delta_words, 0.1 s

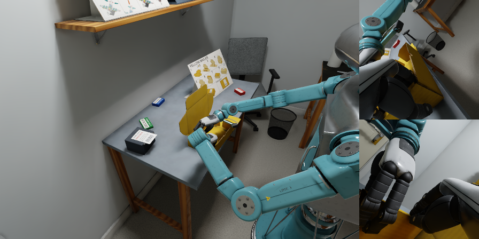R 60 653 725, -54 79 -28, -71 -61 -36, 0, tips 16 44 123, 21 56 126, 4 48 125. L 112 692 667, -4 98 17, -56 12 -82, 21, tips 15 -29 124, 21 -66 125, 4 -65 125. Base. Camera 734, -3 60 80, 100 5 0

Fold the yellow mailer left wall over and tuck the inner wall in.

R up 11 away 1 tipaway 0 open 5t499492501i500502499m500510501 L left 1 up 10 tipnear 2 ccw 2 tipleft 2 open 3t500502500i500500500m500498500 B500500500
